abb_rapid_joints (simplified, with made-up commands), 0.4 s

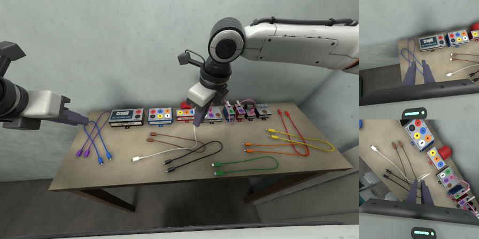R joints 101 31 -94 107 97 -84 29, 432 -80 989, 7 8 -99, 72 -69 0, 12. L joints 134 77 -121 139 81 -77 62, 410 291 1034, 47 0 -88, 0 -100 0, 21. Torso joints 373. Base. Head -2 50. Camera 147 -3 1338, 65 -3 -76, -4 -100 0
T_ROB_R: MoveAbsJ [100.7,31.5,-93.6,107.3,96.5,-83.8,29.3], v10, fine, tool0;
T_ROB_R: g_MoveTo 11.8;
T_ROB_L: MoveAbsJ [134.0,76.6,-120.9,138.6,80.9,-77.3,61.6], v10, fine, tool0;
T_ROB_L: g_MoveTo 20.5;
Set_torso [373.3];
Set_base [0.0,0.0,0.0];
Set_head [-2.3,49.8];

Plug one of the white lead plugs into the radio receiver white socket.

T_ROB_R: MoveAbsJ [94.9,44.1,-88.7,107.6,96.8,-75.8,-5.6], v150, fine, tool0;
T_ROB_R: g_MoveTo 0.0;
T_ROB_L: MoveAbsJ [134.0,76.5,-120.9,138.5,80.8,-77.3,61.7], v10, fine, tool0;
Set_base [0.1,0.0,0.0];
